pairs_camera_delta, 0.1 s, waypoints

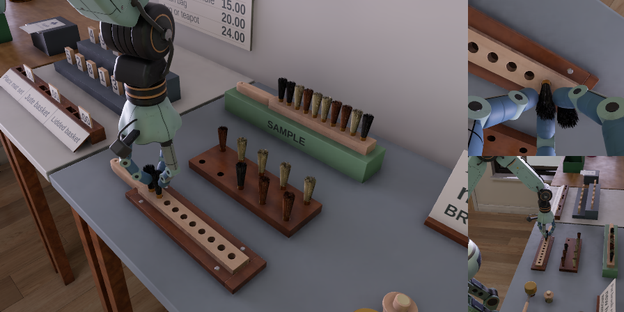R -131 32 687, -2 80 60, -69 -44 58, 17, tips 0 -17 146, 14 8 146, -14 8 146. Base. Camera 507, 1 -80 -60

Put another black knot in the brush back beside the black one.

position x=+0 y=+0 z=+0 rotation rx=-0.3 ry=+0.0 rz=-0.3 grip=+2 thumb thumb_x=+0 thumb_y=-1 thumb_z=+0 index index_x=+0 index_y=+0 index_z=+0 middle middle_x=+0 middle_y=+0 middle_z=+0 | base forward=+0 left=+0 turn_left=+0.0
